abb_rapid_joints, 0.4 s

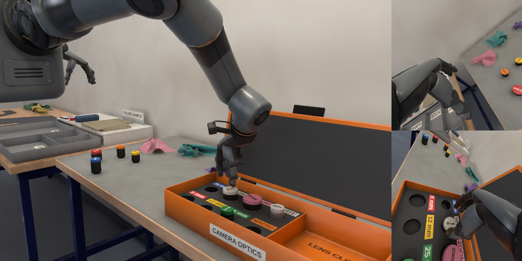R joints 19 99 -49 113 126 -33 -64, 435 -374 106, 1 -1 -100, 52 86 0, 54, tips 17 12 124, 27 83 125, 6 82 125, -13 40 66. L joints -29 59 41 135 68 -79 15, 408 455 318, 1 1 -100, -100 1 -1, 96, tips 17 13 122, 29 -106 123, 6 -107 125, -18 -107 121. Torso joints 789. Camera -159 -885 397, 67 71 -21, 73 -68 0
T_ROB_R: MoveAbsJ [19.2,98.6,-49.2,112.6,125.7,-32.6,-63.7], vmax, fine, tool0;
T_ROB_R: g_MoveTo 54.3;
T_ROB_R: Set_thumb [16.7,11.5,123.5];
T_ROB_R: Set_index [26.8,82.6,124.8];
T_ROB_R: Set_middle [5.6,82.1,125.0];
T_ROB_R: Set_ring [-13.1,40.3,66.2];
T_ROB_L: MoveAbsJ [-28.8,58.9,40.8,135.3,67.8,-78.6,14.9], vmax, fine, tool0;
T_ROB_L: g_MoveTo 96.0;
T_ROB_L: Set_thumb [16.9,12.6,122.0];
T_ROB_L: Set_index [29.1,-106.0,123.5];
T_ROB_L: Set_middle [5.6,-106.9,124.6];
T_ROB_L: Set_ring [-18.0,-107.0,121.0];
Set_torso [789.1];

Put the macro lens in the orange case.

T_ROB_R: MoveAbsJ [22.2,100.8,-51.4,127.7,106.4,-26.4,-39.3], vmax, fine, tool0;
T_ROB_R: g_MoveTo 55.0;
T_ROB_R: Set_thumb [16.8,11.3,123.5];
T_ROB_R: Set_index [26.6,82.9,124.8];
T_ROB_R: Set_middle [5.6,82.3,125.0];
T_ROB_R: Set_ring [-13.3,40.2,66.3];
T_ROB_L: MoveAbsJ [-28.8,58.9,40.7,135.3,67.8,-78.7,15.0], vmax, fine, tool0;
